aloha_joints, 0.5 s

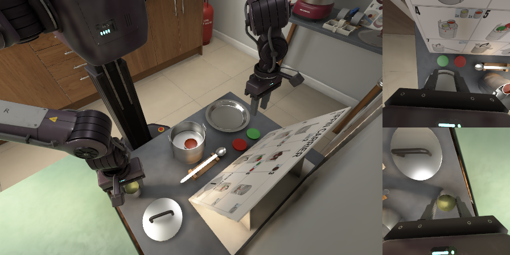R joints 99 52 -122 106 -64 -1 -14, 442 -258 48, 0 0 -100, -41 -91 0, 47. L joints 113 29 -127 84 -62 17 -45, 588 191 157, 12 -2 -99, -17 -98 0, 39. Torso joints 738. Camera 734 -273 612, -44 43 -78, 72 69 -3
[1.964, 0.510, -2.209, 1.466, -1.074, 0.292, -0.791, 0.35, 1.723, 0.908, -2.135, 1.845, -1.115, -0.024, -0.248, 0.43, 0.738]

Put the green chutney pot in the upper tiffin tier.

[1.973, 0.510, -2.207, 1.466, -1.081, 0.299, -0.793, 0.35, 1.973, 0.863, -2.073, 1.975, -1.293, 0.163, -0.083, 0.37, 0.734]
